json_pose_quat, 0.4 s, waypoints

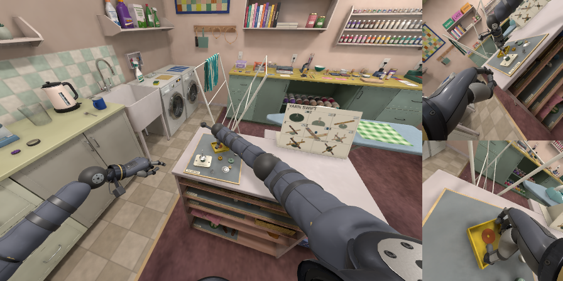R 759 -278 28, 9 8 -99, 65 -76 -1, 36, tips 15 12 108, 15 83 109, 6 43 74, -10 40 65, -21 39 59. L 585 114 99, 20 -29 -94, -54 77 -35, 0, tips 33 -78 95, 29 -109 121, 6 -40 64, -9 -37 59, -22 -37 54. Base. Head -17 40. Camera 132 -25 628, 73 -23 -64, -29 -96 0
{"right": {"position": [0.759, -0.278, 0.028], "rotation": [0.024, -0.936, -0.348, -0.057], "gripper": 0.036, "thumb": [0.015, 0.012, 0.108], "index": [0.015, 0.083, 0.109], "middle": [0.006, 0.043, 0.074], "ring": [-0.010, 0.040, 0.065], "little": [-0.021, 0.039, 0.059]}, "left": {"position": [0.585, 0.114, 0.099], "rotation": [0.051, -0.297, 0.938, -0.170], "gripper": 0.000, "thumb": [0.033, -0.078, 0.095], "index": [0.029, -0.109, 0.121], "middle": [0.006, -0.040, 0.064], "ring": [-0.009, -0.037, 0.059], "little": [-0.022, -0.037, 0.054]}, "base": [0.000, 0.000, 0.000], "head": [-0.298, 0.698]}

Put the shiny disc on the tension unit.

{"right": {"position": [0.728, -0.273, 0.045], "rotation": [0.029, -0.885, -0.461, -0.054], "gripper": 0.032, "thumb": [0.016, 0.014, 0.108], "index": [0.016, 0.080, 0.109], "middle": [0.006, 0.044, 0.074]}, "left": {"position": [0.585, 0.113, 0.099], "rotation": [0.053, -0.298, 0.938, -0.168], "thumb": [0.033, -0.079, 0.095], "index": [0.029, -0.110, 0.122], "little": [-0.022, -0.038, 0.054]}, "base": [0.000, 0.000, 0.001], "head": [-0.296, 0.698]}
